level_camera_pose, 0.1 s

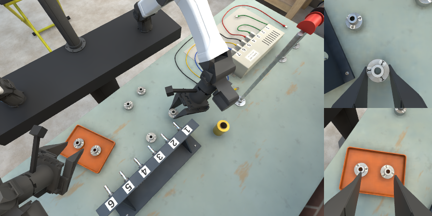R -282 528 99, 19 85 49, 93 0 -37, 56. L 35 590 240, -43 88 -20, -38 3 93, 37. Camera 638, -1 92 40, 100 2 0
R430632275519585549593500463056 L509647310457588480462503593037

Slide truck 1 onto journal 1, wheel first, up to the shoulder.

L509645310465591478466509594027
